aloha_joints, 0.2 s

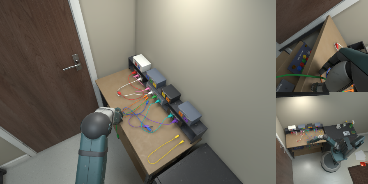R joints 36 46 104 -11 -27, 545 -356 16, -7 -29 -95, 97 -25 0, 14, tips 15 26 125, 15 67 126, 6 43 74. Torso joints 619. Base. Camera 6 -141 977, 54 -35 -76, -52 -85 3
[0.630, 0.810, 1.820, -0.196, -0.476, 0.15, 0.015, 0.026, 0.125, 0.015, 0.067, 0.126, 0.006, 0.043, 0.074, 0.619, 0.000, 0.000, 0.000]

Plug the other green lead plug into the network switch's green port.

[0.630, 0.810, 1.819, -0.196, -0.477, 0.05, 0.015, 0.033, 0.125, 0.015, 0.060, 0.126, 0.006, 0.043, 0.074, 0.619, 0.000, 0.000, 0.000]
